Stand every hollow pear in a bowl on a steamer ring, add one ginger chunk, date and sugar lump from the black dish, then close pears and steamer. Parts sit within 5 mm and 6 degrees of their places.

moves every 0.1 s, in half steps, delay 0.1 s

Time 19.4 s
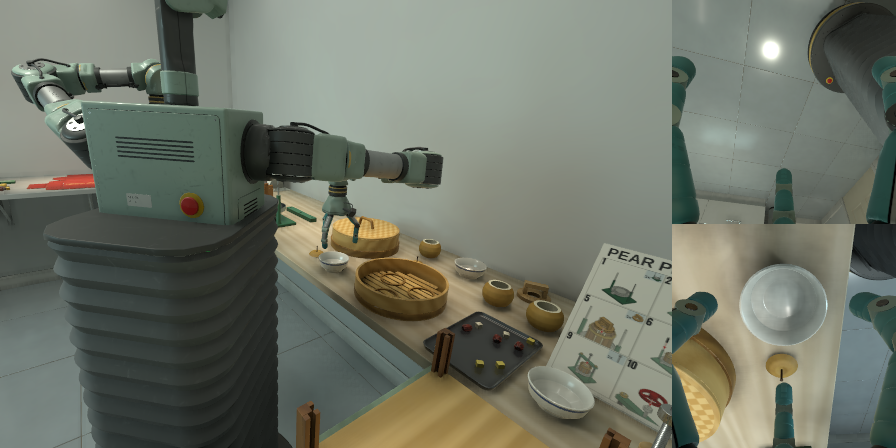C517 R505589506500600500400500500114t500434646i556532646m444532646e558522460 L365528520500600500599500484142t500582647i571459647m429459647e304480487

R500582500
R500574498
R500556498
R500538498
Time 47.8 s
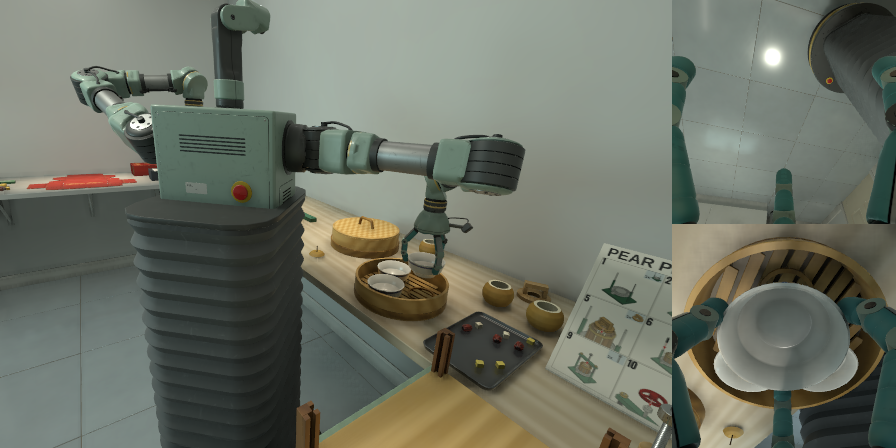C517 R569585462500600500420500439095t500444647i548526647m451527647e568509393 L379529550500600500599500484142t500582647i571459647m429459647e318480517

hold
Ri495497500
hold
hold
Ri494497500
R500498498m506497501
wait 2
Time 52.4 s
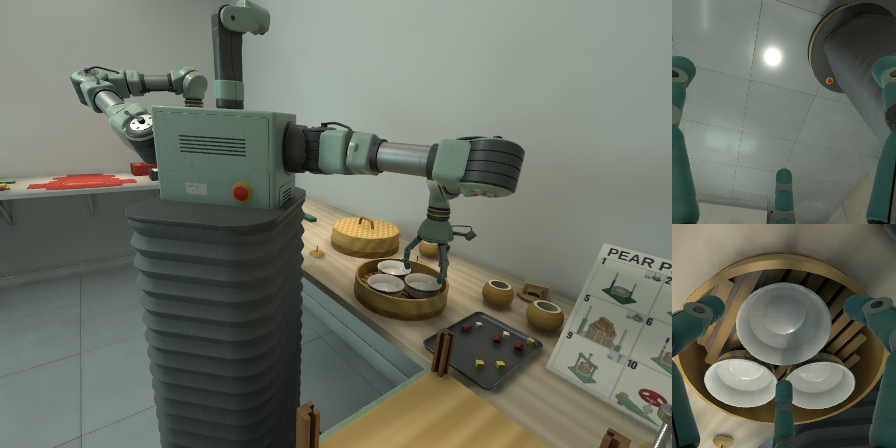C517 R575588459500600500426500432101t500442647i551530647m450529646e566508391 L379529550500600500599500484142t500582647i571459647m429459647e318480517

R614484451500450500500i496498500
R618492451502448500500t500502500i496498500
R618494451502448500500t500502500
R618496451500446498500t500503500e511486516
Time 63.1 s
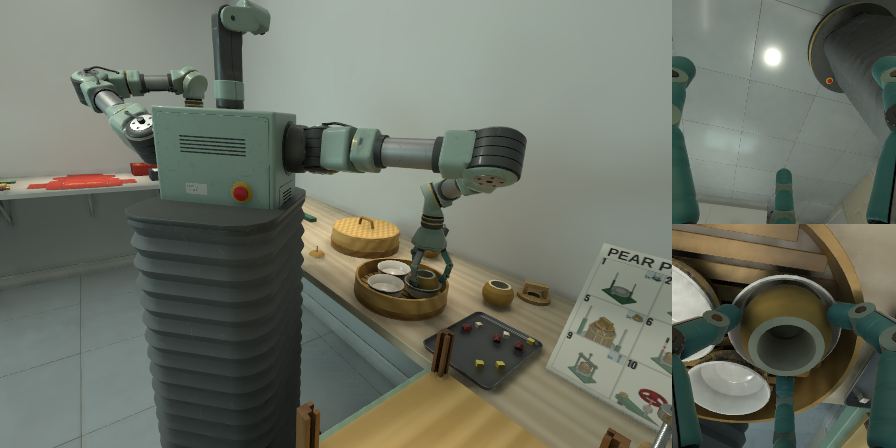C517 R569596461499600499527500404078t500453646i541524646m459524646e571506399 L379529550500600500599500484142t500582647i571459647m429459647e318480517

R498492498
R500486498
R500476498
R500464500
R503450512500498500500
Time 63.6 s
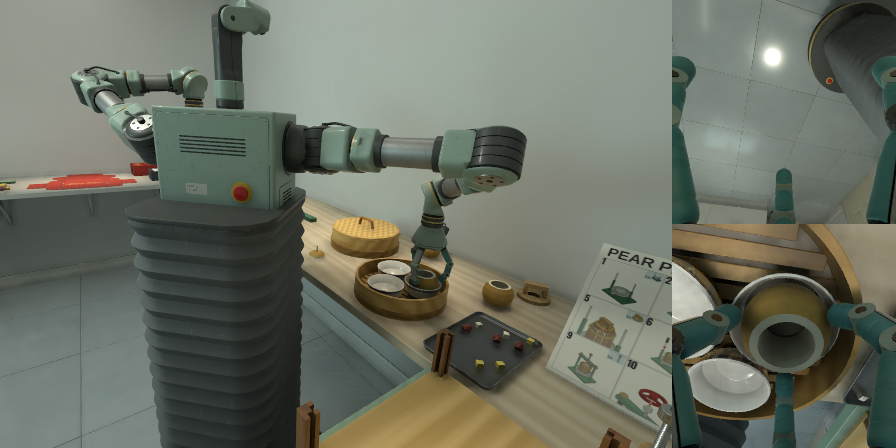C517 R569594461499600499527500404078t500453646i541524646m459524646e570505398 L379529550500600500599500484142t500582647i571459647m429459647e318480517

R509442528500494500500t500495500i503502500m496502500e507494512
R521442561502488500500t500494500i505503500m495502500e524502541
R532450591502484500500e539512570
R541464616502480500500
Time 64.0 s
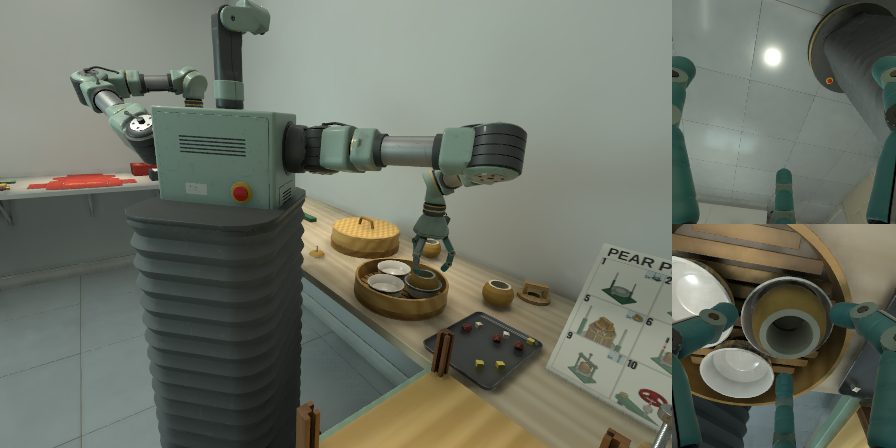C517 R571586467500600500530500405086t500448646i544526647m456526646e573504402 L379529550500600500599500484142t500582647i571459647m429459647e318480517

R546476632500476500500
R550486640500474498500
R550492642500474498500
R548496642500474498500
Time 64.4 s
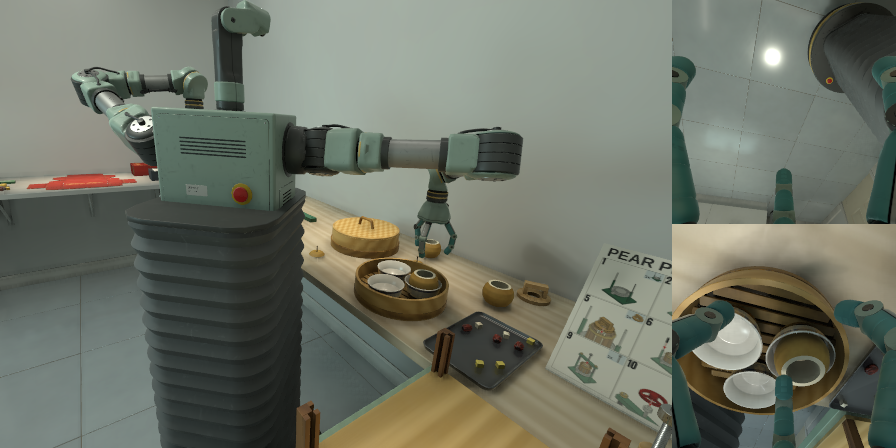C517 R580583490500600499544500410089t500447646i546527646m455526646e581508421 L380529550500600500599500484142t500582647i571459647m429459647e318481517

R548498642502474500500
R548500642502474500500e520534641
R550504642502474500500e510528644
R550510642502474498500
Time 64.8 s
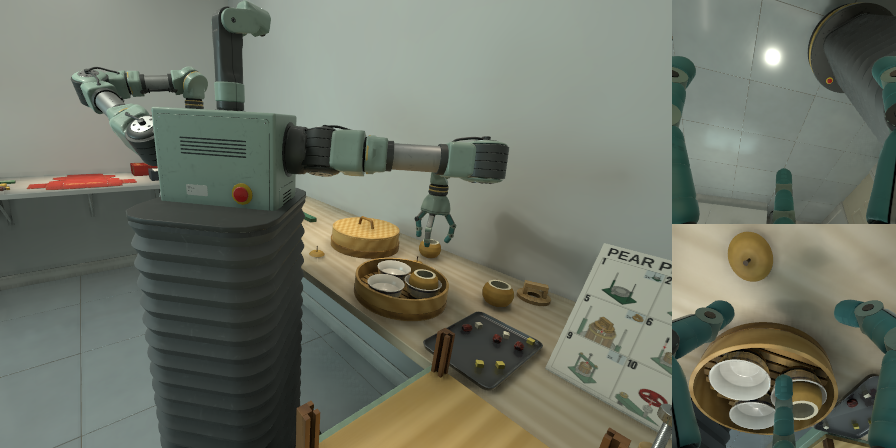C517 R587583509499600500554500416089t500447646i546527646m455526646e585513443 L379528550500600500599500484142t500582647i571459647m429459647e318480517

R550516642502474498500
R548522636502474498500
R543522624502476498500
R534520599502482498500
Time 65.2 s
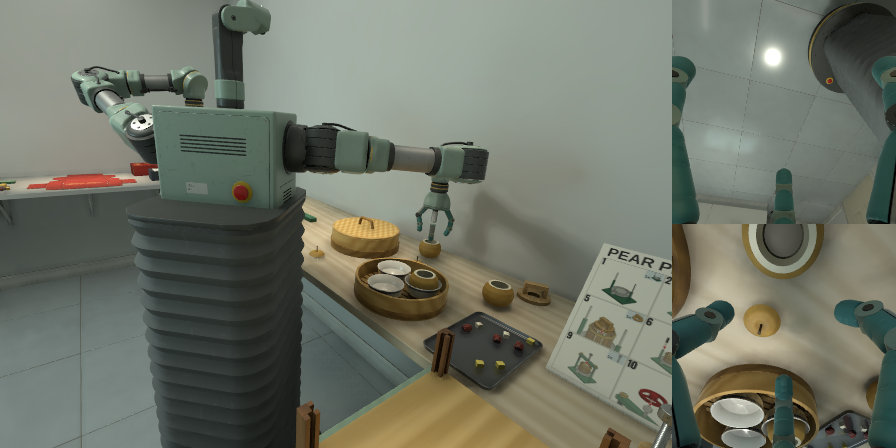C517 R596587534499600500567501426089t500447646i546527646m455526646e583517465 L379529550500600500599500484142t500582647i571459647m429459647e318480517

R525514569502486498500
R514506539
hold
hold
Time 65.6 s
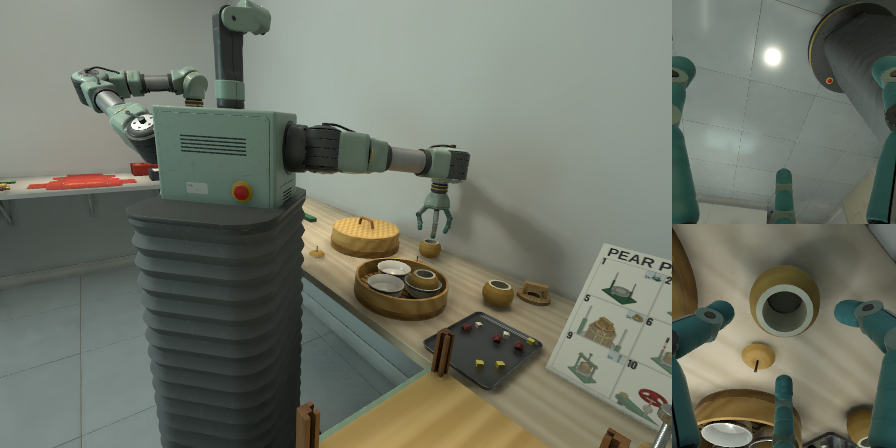C517 R599589543499600500571501430089t500447646i546527646m455526646e580519476 L379529550500600500599500484142t500582647i571459647m429459647e318480517

hold
hold
hold
R498508498
R498522498
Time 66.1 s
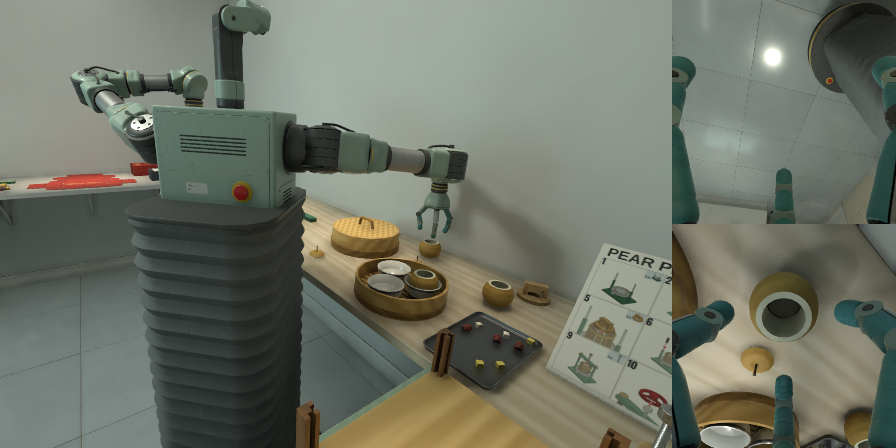C517 R599589544500600501571501430089t500447646i546527646m455526646e579519476 L379529550500600500599500484142t500582647i571459647m429459647e318480517

R498542498
R496558498498500500500
R496562498
R496558498
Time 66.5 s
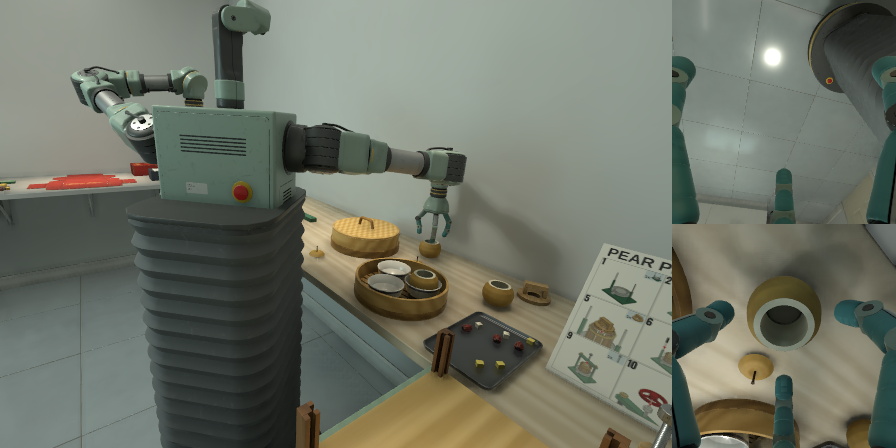C517 R599595544500600500571500430089t500447646i546527646m455526646e578523478 L379529550500600500599500484142t500582647i571459647m429459647e318480517

R496544498
R498528498
R498514498
R498504498
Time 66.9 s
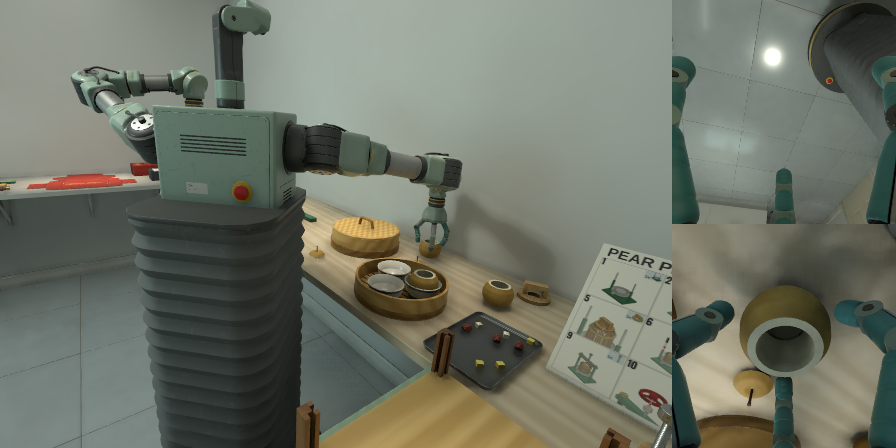C517 R599603544500600500571500430089t500447646i546527646m455526646e578526479 L379529550500600500599500484142t500582647i571459647m429459647e318480517

hold
Rt500505500i496498500m504498500
Rt500513500i489494500m511494500
hold
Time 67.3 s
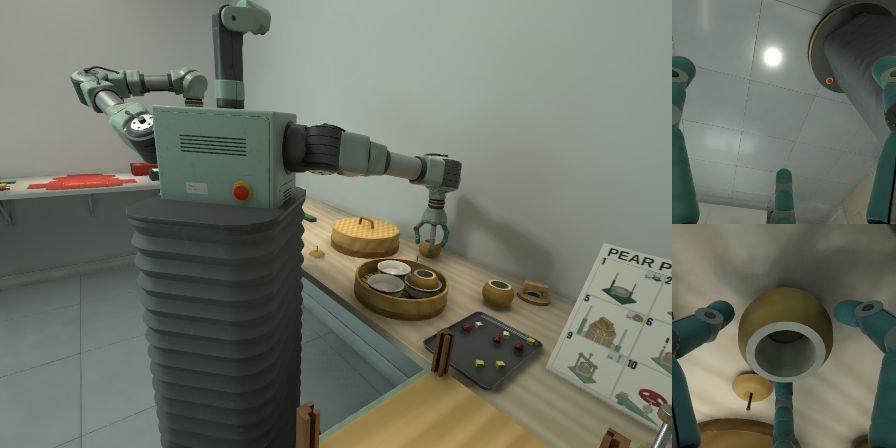C517 R599603544500600500571500430085t500450646i544526646m456525646e577526479 L379529550500600500599500484142t500582647i571459647m429459647e318480517

Rt500512500i490494500m510494500
Rt500503499i495497499m505497499
Rt500510498i485491497m515491497
Rt500517496i476486493m524486493
Rt500519495i475486492m525485492
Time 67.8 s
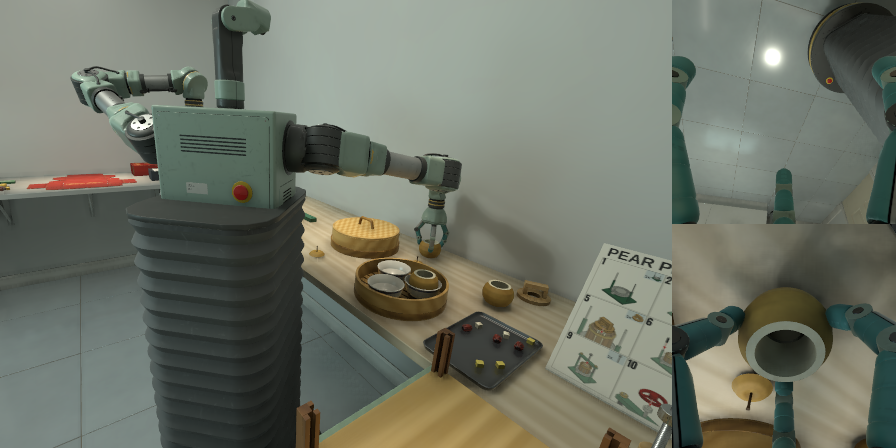C517 R599603544500600500571500430072t500457646i539522646m462522647e577526479 L379529550500600500599500484142t500582647i571459647m429459647e318480517

hold
Ri476487493
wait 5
R498494498
hold
hold
R498488498
R498480496
R498464496
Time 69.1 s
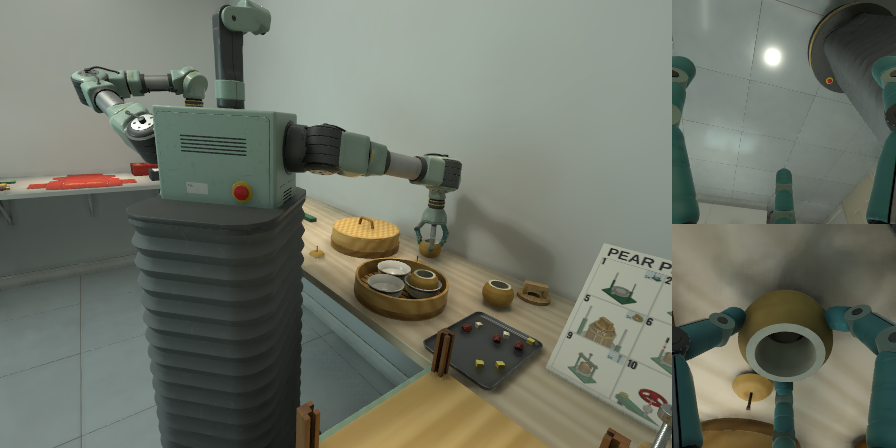C517 R599602544500600500571500430070t500458646i538523646m462522646e578526479 L379529550500600500599500484142t500582647i571459647m429459647e318480517

R496448496
R490426496500502498500
R482410495500506500500
R462392490500512500500
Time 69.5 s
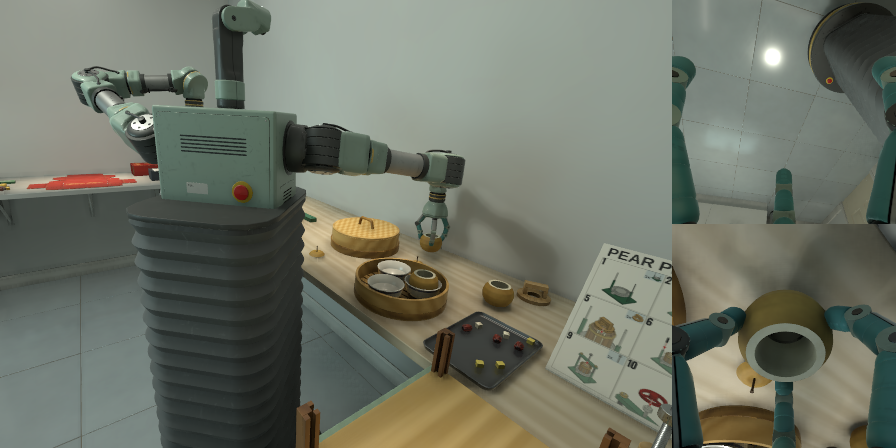C517 R598594543500600500571500429070t500458646i538523646m462522646e579521476 L380529550500600500599500484142t500582647i571459647m429459647e318480517

R441386483500520500500
R417398476500528500500
R399420470500534500500
R386450467500538500500
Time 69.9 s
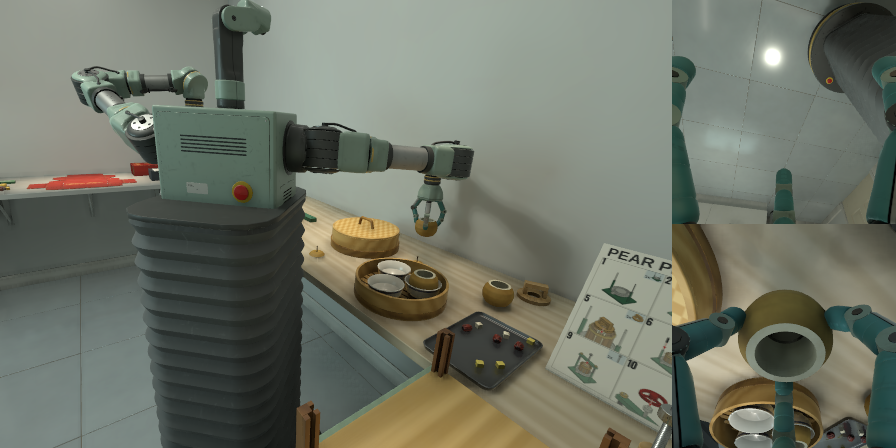C517 R587578541500600500561500421070t500458646i538523646m462522646e582515470 L379528550500600500599500484142t500582647i571459647m429459647e318480517

R380472467500540500500
R378488465500540500500
R380494465500540500500
R388496467500538500500
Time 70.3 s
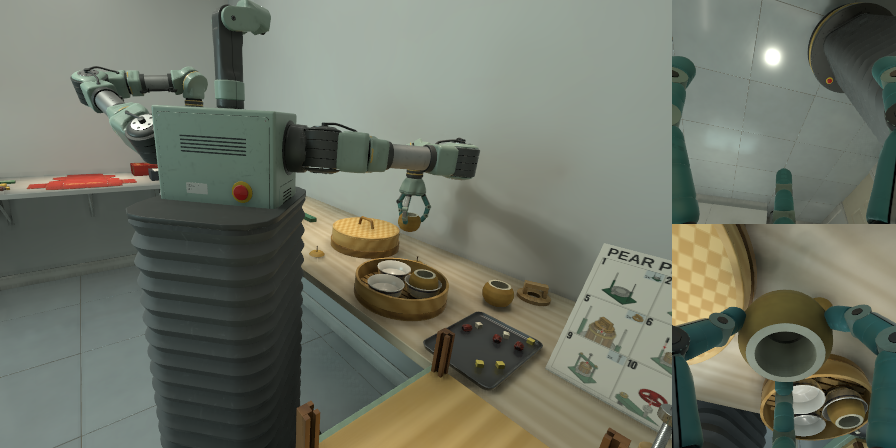C517 R569575536501600500543500410070t500458646i538523646m462522646e582515466 L379529550500600500599500484142t500582647i571459647m429459647e318480517

R403496470500534500500
R425496477498526502500
R447496484498518502500
R470496491i477485493
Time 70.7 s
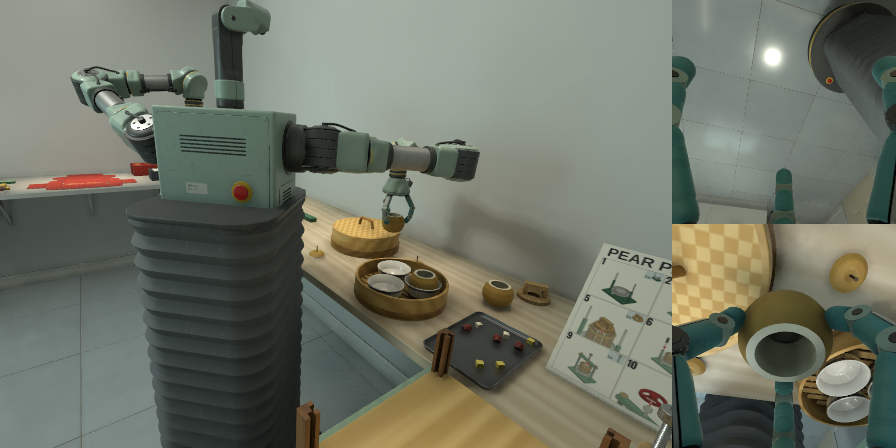C517 R556575532501600500528500404070t500458646i538523646m462522646e582516467 L379529550500600500599500484142t500582647i571459647m429459647e318480517

hold
R494496496
hold
hold
hold
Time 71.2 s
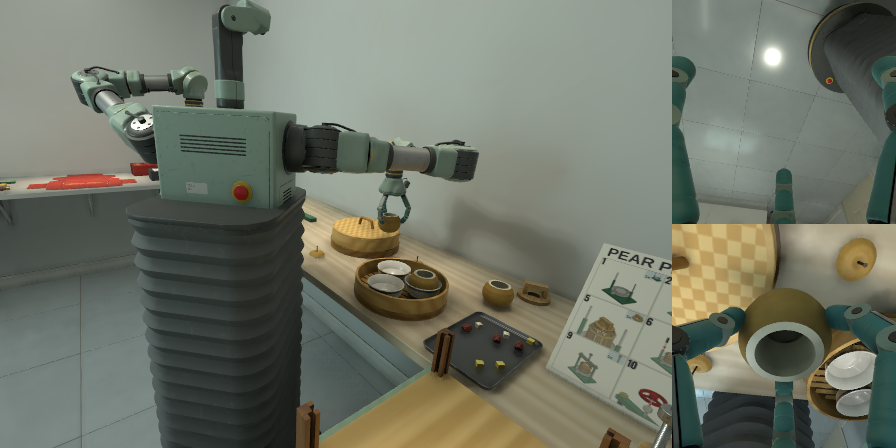C517 R554575532500600499527499404070t500458646i539521646m462522646e582516467 L379529550500600500599500484142t500582647i571459647m429459647e318480517

hold
B492499500
Ri476487493m523487493 B479498500
B464496500
B451495500
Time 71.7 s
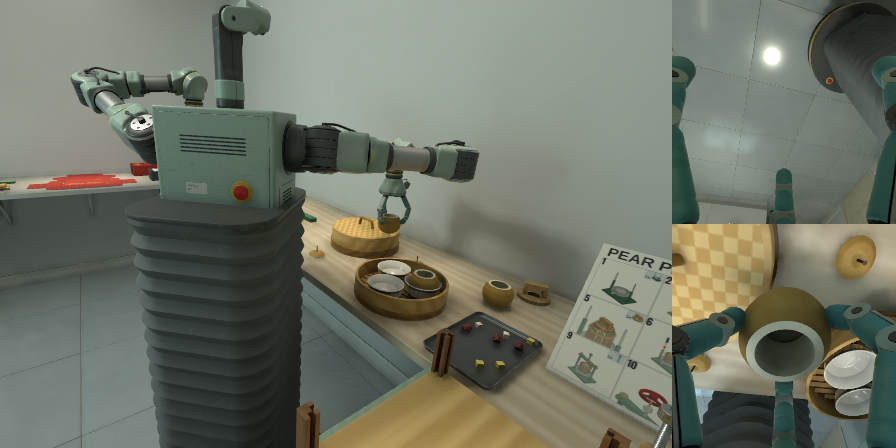C517 R554576526500600498527498404070t500458646i539521646m462522646e582516459 L379529545500600499599500484142t500582647i571459647m429459647e317480509

B442494500
B438493500
B439493500
R500502510500500500500i475488493m523486493 B443494500
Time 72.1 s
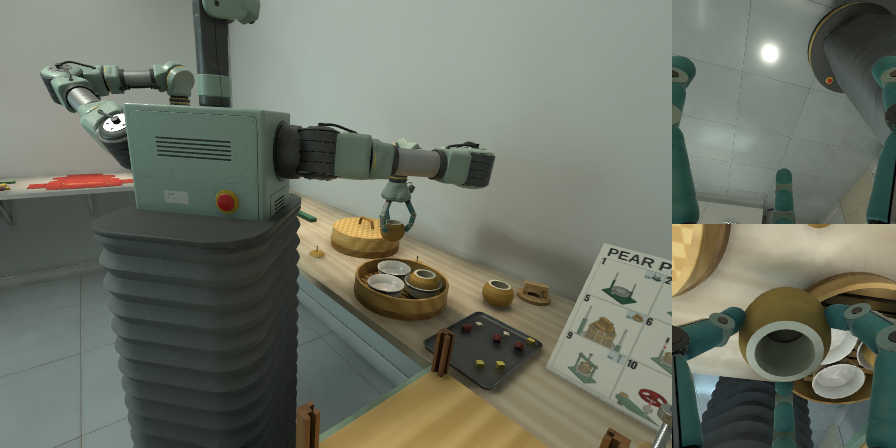C517 R552575498500600500527500404070t500458646i539521646m462522646e581516434 L377528516500600500599500484142t500582647i571459647m429459647e316480484

R500502510 B453495500
B465496500
B480498500
hold
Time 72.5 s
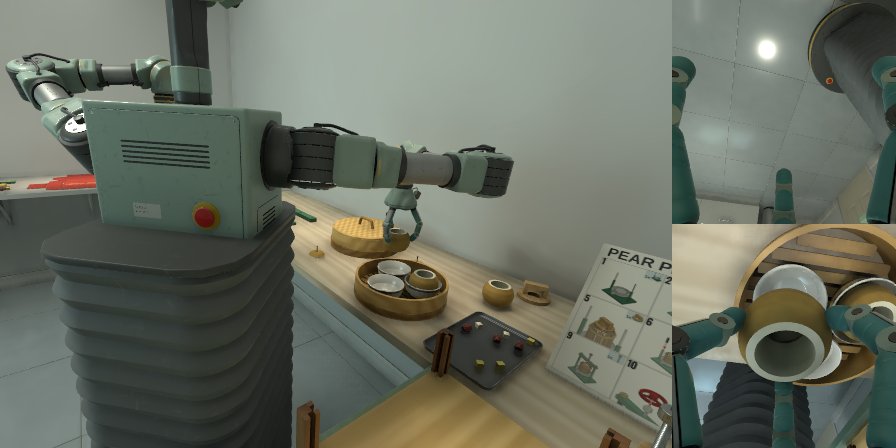C517 R552575483500600500527500404070t500458646i538522646m462522646e579516420 L377528502500600500599500484142t500582647i571459647m429459647e316480469

hold
hold
hold
L497494488
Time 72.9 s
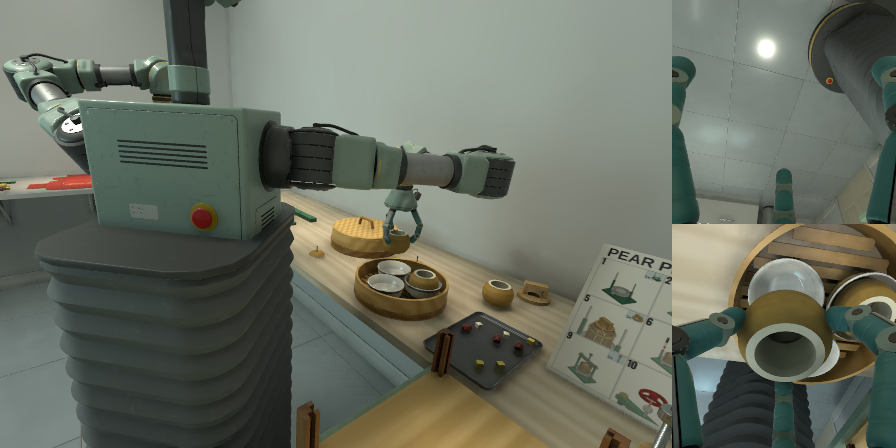C517 R552576485500600499527499404070t500458646i538523646m462522646e580516419 L377529504500600499599500484142t500582647i571459647m429459647e316480469

hold
hold
hold
hold
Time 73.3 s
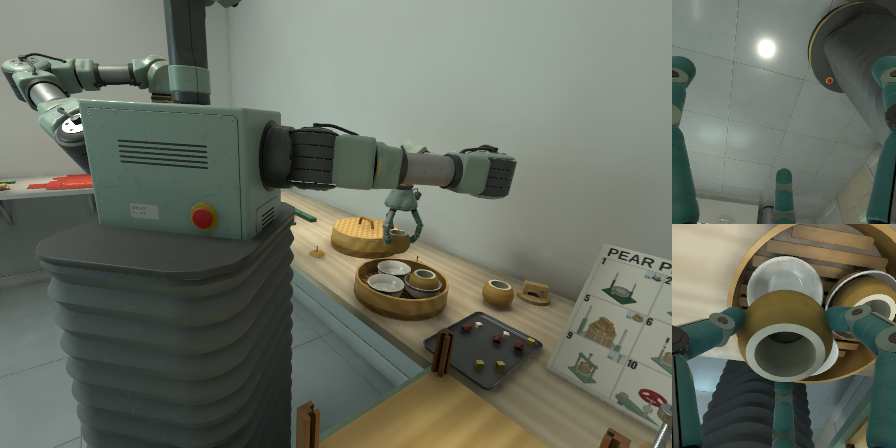C517 R552575483500600500527500404070t500458646i538523646m462522646e580516419 L377528501500600500599500484142t500582647i571459647m429459647e315480469

R500506502
R500514500i477486493m524487493 L498498498
R502520498
R502520498
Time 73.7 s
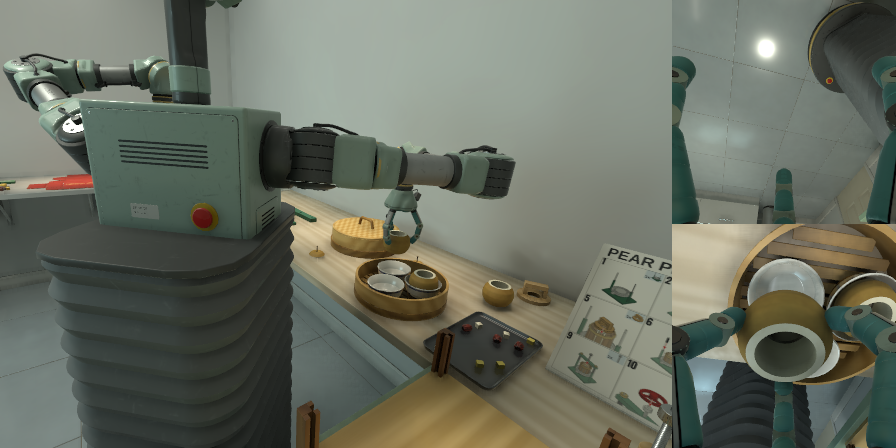C517 R552577484500600500527500404070t500458646i538523646m462522646e580517419 L377529502500600500599500484142t500582647i571459647m429459647e315480469

R500514498
hold
hold
hold
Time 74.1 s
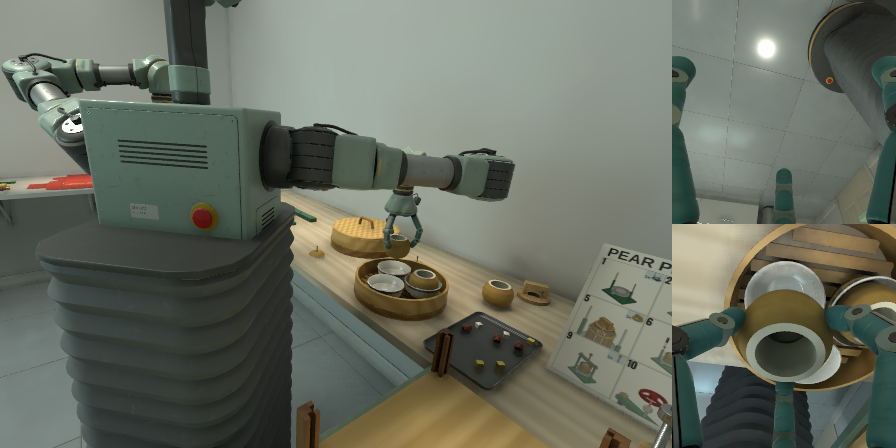C517 R552579484500600500527500404070t500458646i538522646m463522646e579518419 L377528502500600500599500484142t500582647i571459647m429459647e315480469

hold
hold
R500508496
R500522498
R500542498
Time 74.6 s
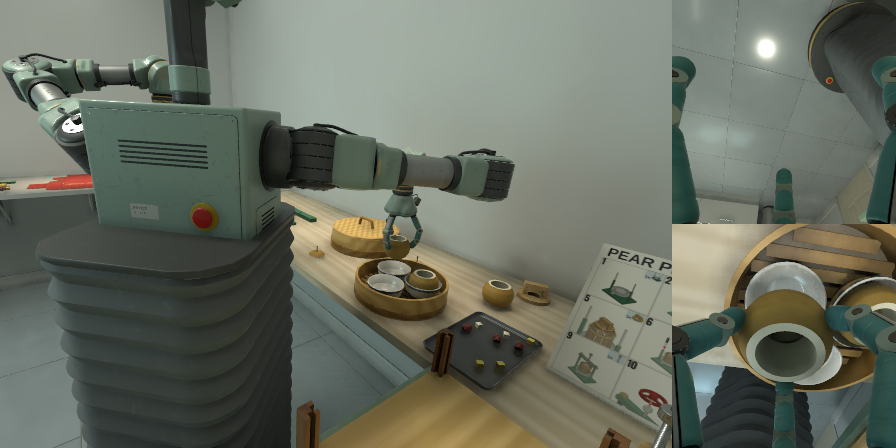C517 R552581484500600500527500404070t500458646i538522646m463522646e579518419 L377528502500600500599500484142t500582647i571459647m429459647e315480469

R498558498
R498562496
R498560496
R500550496
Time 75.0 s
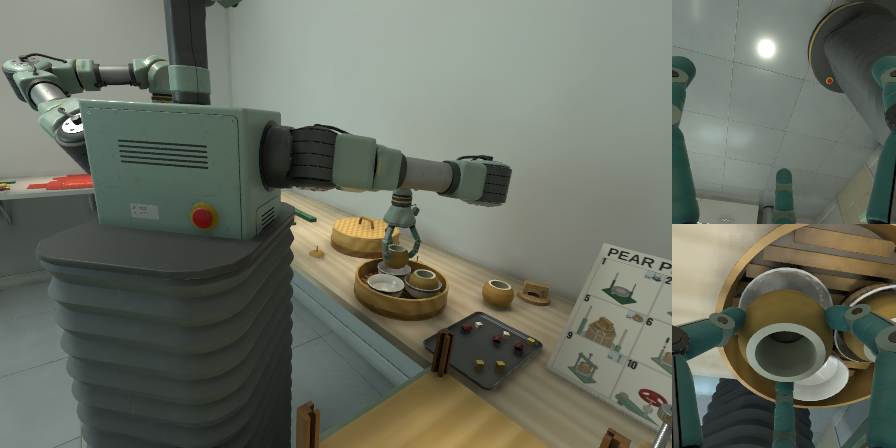C517 R552590484500600499527499404070t500458646i538522646m463522646e579522419 L377528502500600500599500484142t500582647i571459647m429459647e315480469

R500540496
R500528496
R498518496t500514497i482490495m518489495
R498506498t500505499i494496499m506496499
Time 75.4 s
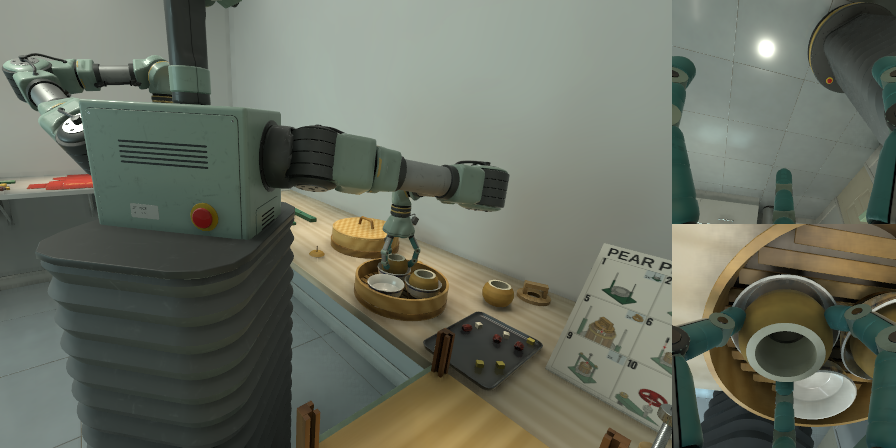C517 R552596484500600500527500404071t500458646i538522646m463522646e579524420 L377528502500600500599500484142t500582647i571459647m429459647e315480469

R498498498t500499500i501500500m499500500
Rt500498500i502501500m498501500
R498492498t500497500i502501500m498502500
Ri502501500m498501500
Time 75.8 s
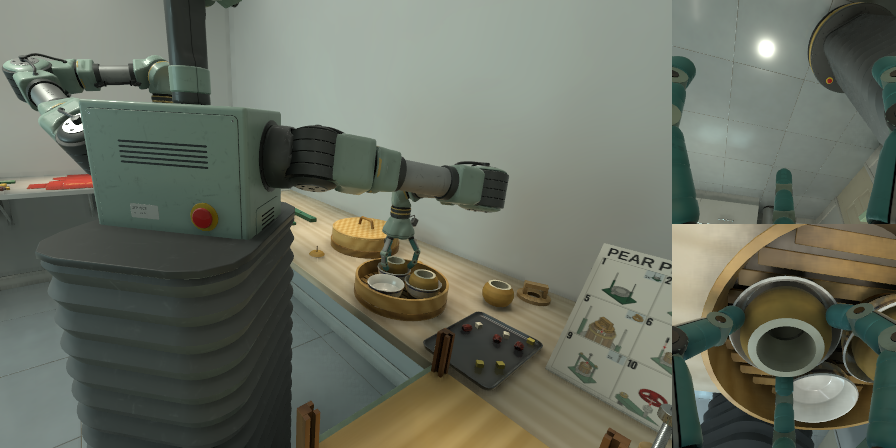C517 R552596484500600500527500404075t500455646i541523646m461523646e579524420 L377528502500600500599500484142t500582647i571459647m429459647e315480469

Rt500498500i501501500
hold
R500498498t500499500
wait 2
R500498498
hold
R500498498
hold
R500498498
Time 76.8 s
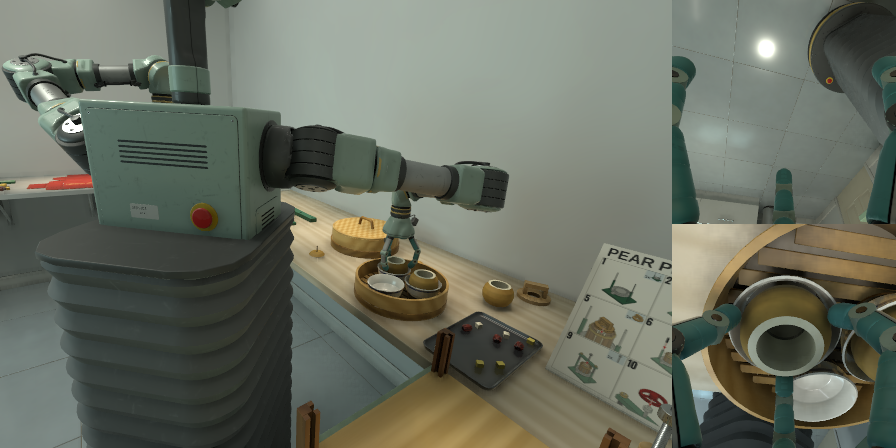C517 R552596484500600500527500404078t500453646i541524646m460524646e579524420 L377528502500600500599500484142t500582647i571459647m429459647e315480469

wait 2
R500494498
R500488498
R500476498
R500462496
R512450493
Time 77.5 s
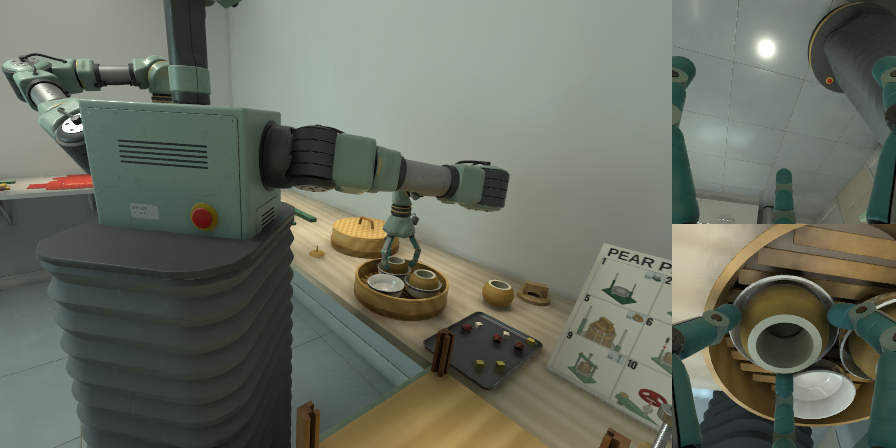C517 R552594484500600500527500404078t500453646i541524646m460524646e579523419 L377528502500600500599500484142t500582647i571459647m429459647e315480469

R529440487t500495500i503502500m496502500
R563442477t500494500i504503500m495503500
R593448468
R618462459m497501500
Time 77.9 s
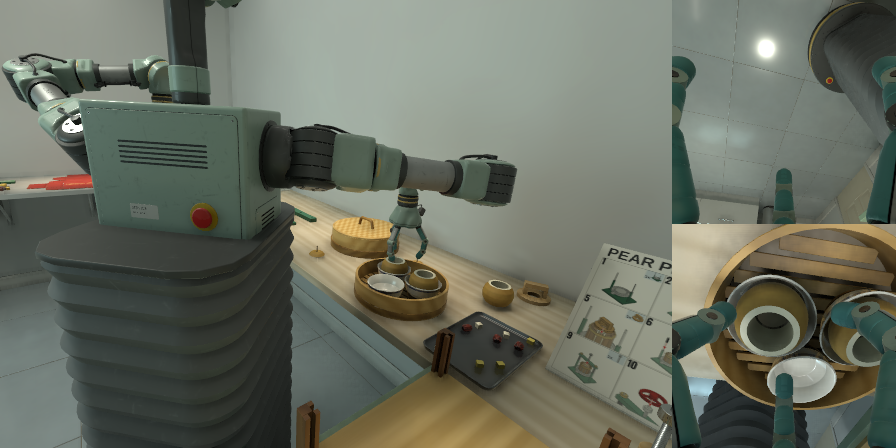C517 R562585480500600500527500404088t500448646i545526646m455526646e580519414 L377528502500600500599500484142t500582647i571459647m429459647e315480469

R634476452
R640486450i501500500
R644494450502498500500
R644498450
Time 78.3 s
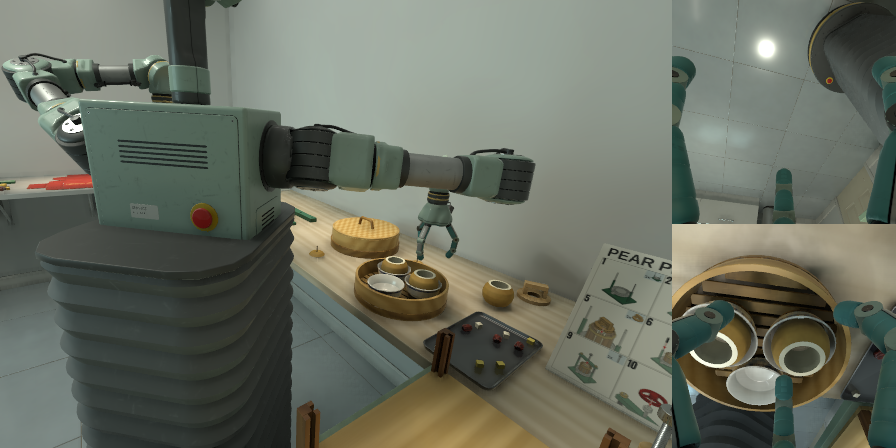C517 R581583474500600500527500404089t500447646i545526646m454526646e582515404 L377528502500600500599500484142t500582647i571459647m429459647e315480469

R644502450
R644510448
R644516448
R638522450
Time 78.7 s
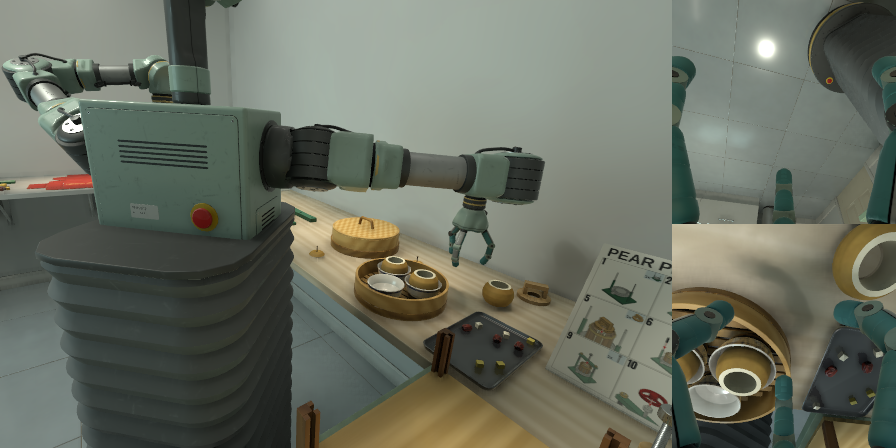C517 R604584466499600500527501404089t500447646i546526646m454526646e582515400 L377528502500600500599500484142t500582647i571459647m429459647e315480469

R626524455
R601520464
R573514473
R539506484
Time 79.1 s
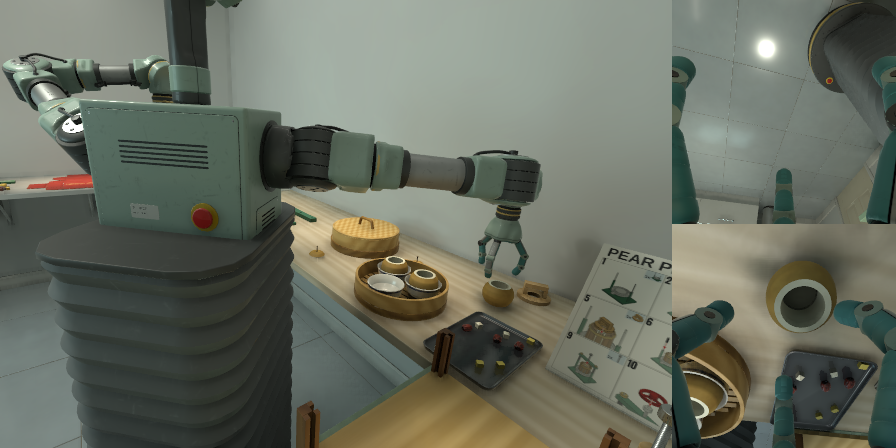C517 R623589460499600501527501404089t500447646i546526646m454526646e582517403 L377528502500600500599500484142t500582647i571459647m429459647e316480469

hold
hold
hold
hold
hold
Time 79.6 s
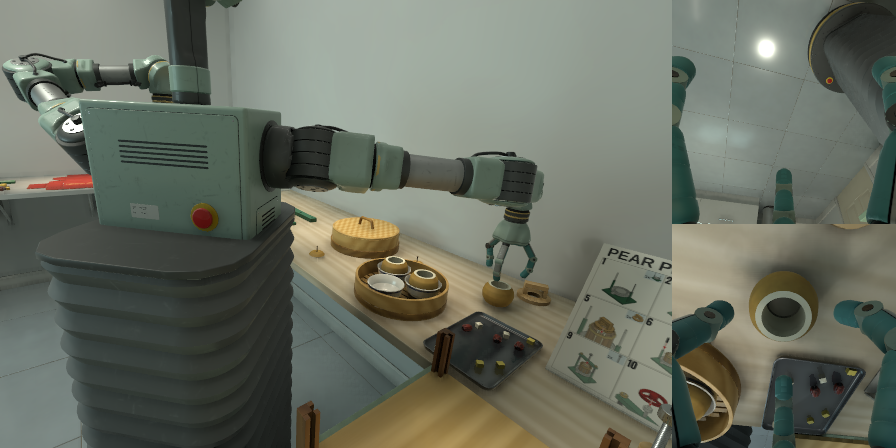C517 R624589460500600500527500404089t500447646i546526646m454526646e582517404 L377528502500600500599500484142t500582647i571459647m429459647e315480469

hold
hold
R496496500
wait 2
R496506498
R496518498
R496540498
R498556500
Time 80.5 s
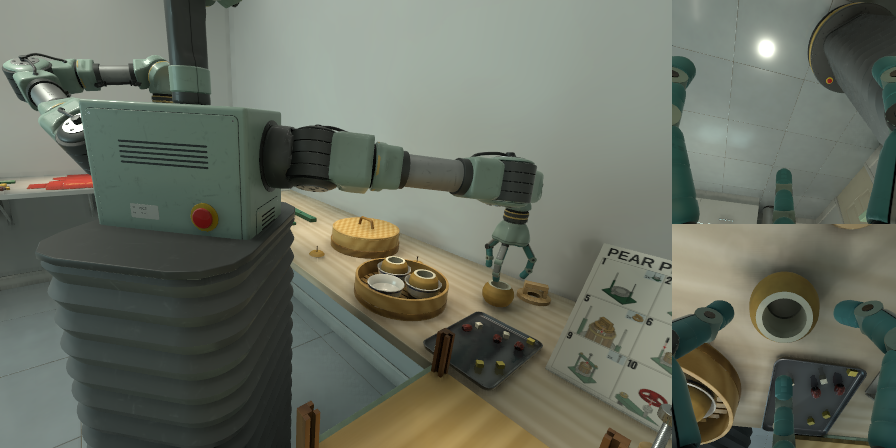C517 R624591460500600500527500404089t500447646i546526646m454526646e582518405 L377528502500600500599500484142t500582647i571459647m429459647e315480469

R498562500
R496556500
R496542498
R496526498
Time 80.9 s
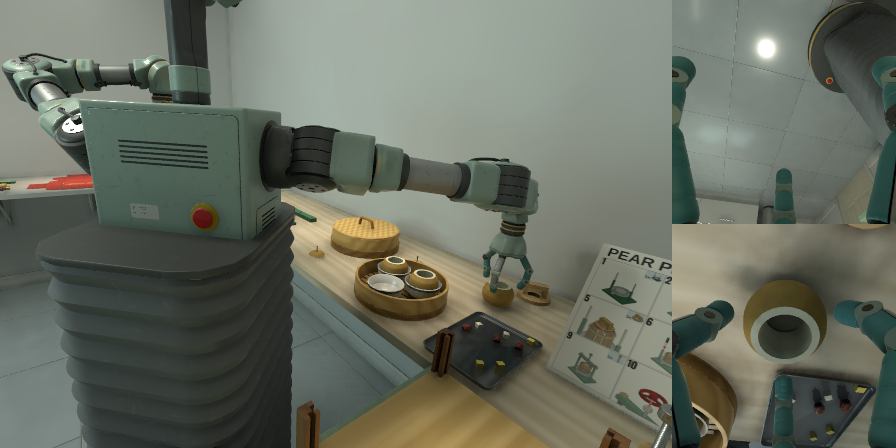C517 R624600460500600500527500404089t500447646i546526646m454526646e581522407 L377528502500600500599500484142t500582647i571459647m429459647e315480469

R498512498
R498504498
hold
Rt500505500i496498500m504498500
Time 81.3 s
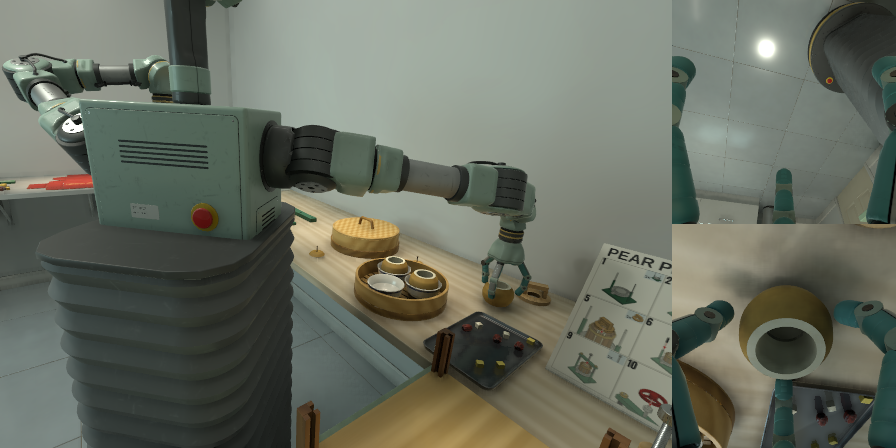C517 R624603460500600500527500404089t500447646i546526646m454526646e581522408 L377528502500600500599500484142t500582647i571459647m429459647e315480469

Rt500512500i489494500m511494500
Rt500512500
Rt500512500i490494500m510494500
Rt500502500i496497500m504498500
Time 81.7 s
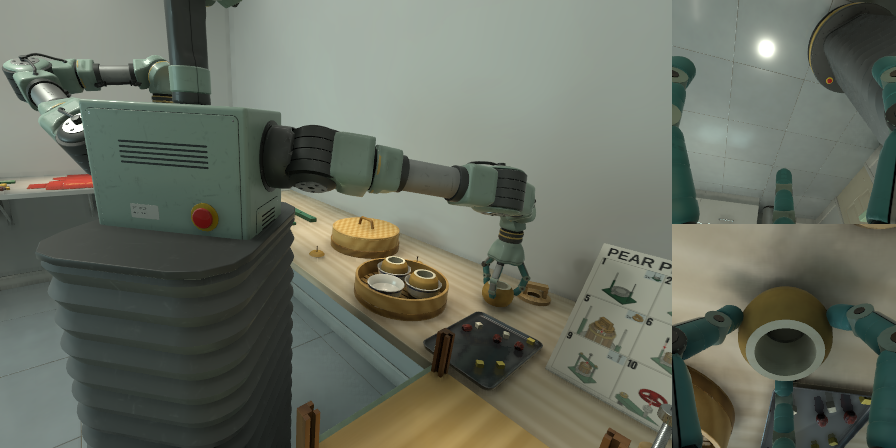C517 R624603460500600500527500404073t500457647i539523647m461523647e581523408 L377528502500600500599500484142t500582647i571459647m429459647e315480469

Rt500509498i486492497m514492497
Rt500516496i477486493m523487493
Rt500519495i474485492m525485492
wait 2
R498490498
R498482498
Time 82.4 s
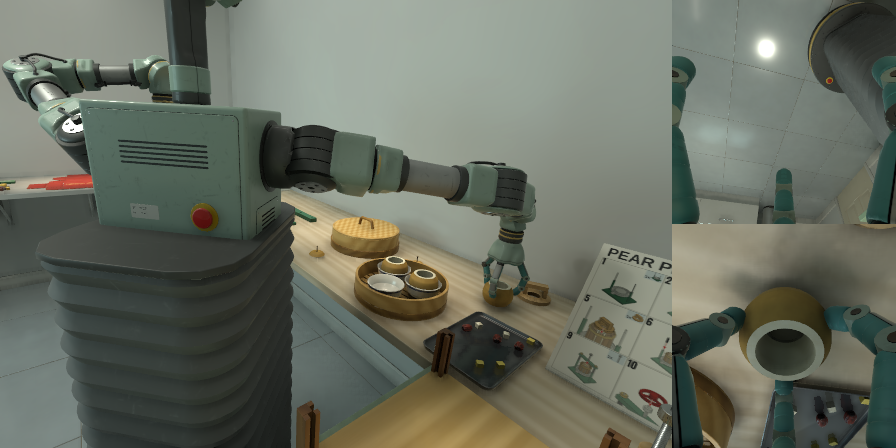C517 R624603460500600500527500404070t500458646i538522646m462522646e581522408 L377528502500600500599500484142t500582647i571459647m429459647e316480469

R498466498
R496448498
R492426498
R484408499
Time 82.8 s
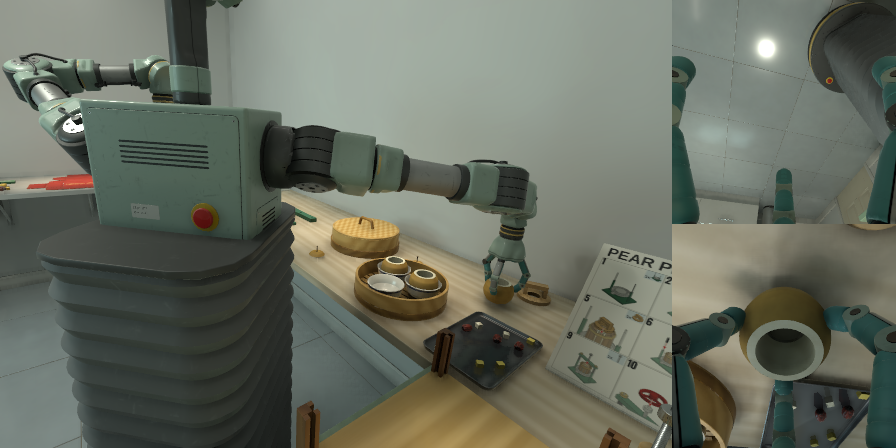C517 R624597460500600500528500404070t500458646i537522646m462522646e581520406 L377528502500600500599500484142t500582647i571459647m429459647e315480469

R464390498
R440380497i477487492
R410388496
R388408493
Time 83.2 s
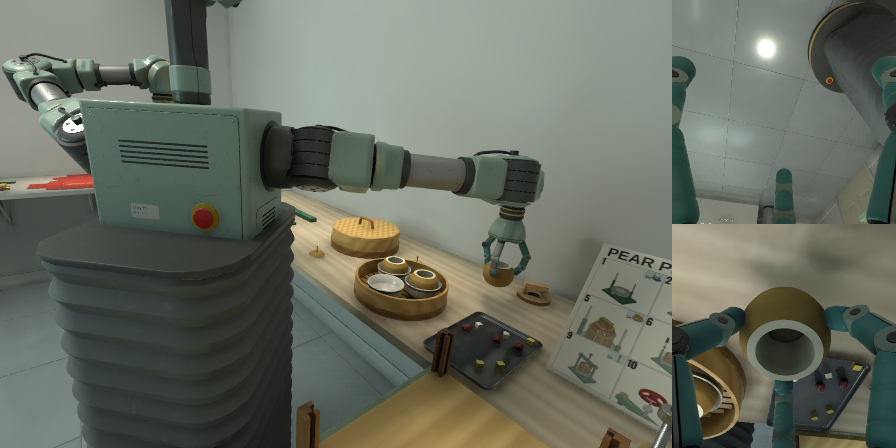C517 R619583460500600501527501404070t500458646i537521646m462522646e582514398 L377528502500600500599500484142t500582647i571459647m429459647e315480469

R372440494
R364466492
R362484494498500502500
R360492494
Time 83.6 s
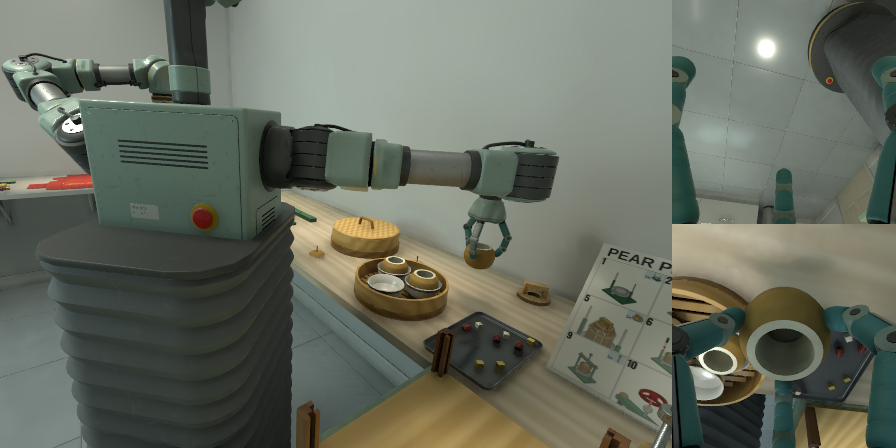C517 R599573459501600501527500404069t500458646i537521646m462521646e582511390 L377528502500600500599500484142t500582647i571459647m429459647e316480469

R360496494
R360496494
R360496494
R360496494
